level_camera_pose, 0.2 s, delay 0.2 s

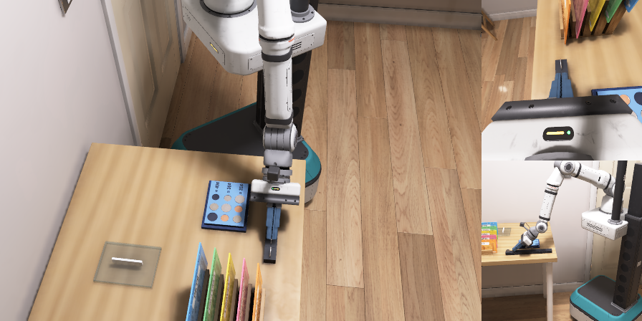R 75 1088 651, -8 65 -76, -99 0 10, 1. Base. Camera 1123, 0 78 62, 100 0 0
R519772413492565424401500510001 B500500500

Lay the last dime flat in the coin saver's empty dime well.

R519770413492565424400499510000
